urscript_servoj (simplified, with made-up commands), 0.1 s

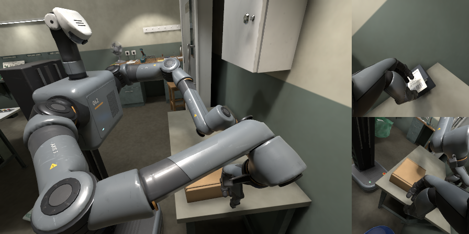R joints 58 62 -46 82 110 -93 -68, 588 -273 156, -8 -14 -99, -19 97 -13, 20, tips 17 29 124, 25 65 125, 6 65 124, -14 65 121. L joints 96 22 -106 77 48 -62 106, 725 -66 143, 23 4 -97, -96 -16 -23, 30, tips 17 -24 123, 26 -70 124, 6 -70 125, -13 -40 66. Torso joints 619. Base. Camera 492 -580 589, -11 88 -47, 99 8 -8
right: servoj([1.0152, 1.0831, -0.7955, 1.4343, 1.9137, -1.6219, -1.1859])
right: rq_move(203)
right: set_thumb([0.017, 0.029, 0.124])
right: set_index([0.025, 0.065, 0.125])
right: set_middle([0.006, 0.065, 0.124])
right: set_ring([-0.014, 0.065, 0.121])
left: servoj([1.6827, 0.3908, -1.8471, 1.3357, 0.8409, -1.0804, 1.8552])
left: rq_move(176)
left: set_thumb([0.017, -0.024, 0.123])
left: set_index([0.026, -0.070, 0.124])
left: set_middle([0.006, -0.070, 0.125])
left: set_ring([-0.013, -0.040, 0.066])
set_torso([0.619])
set_base([0.000, 0.000, 0.0000])

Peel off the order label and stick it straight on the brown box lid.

right: servoj([1.0119, 1.0870, -0.7943, 1.4410, 1.9139, -1.6192, -1.1848])
right: rq_move(202)
right: set_middle([0.006, 0.065, 0.125])
right: set_ring([-0.015, 0.066, 0.121])
left: servoj([1.6850, 0.3977, -1.8469, 1.3488, 0.8355, -1.0849, 1.8611])
left: rq_move(175)
left: set_thumb([0.017, -0.023, 0.123])
left: set_index([0.026, -0.071, 0.124])
left: set_ring([-0.013, -0.040, 0.067])
set_base([-0.001, 0.000, 0.0064])
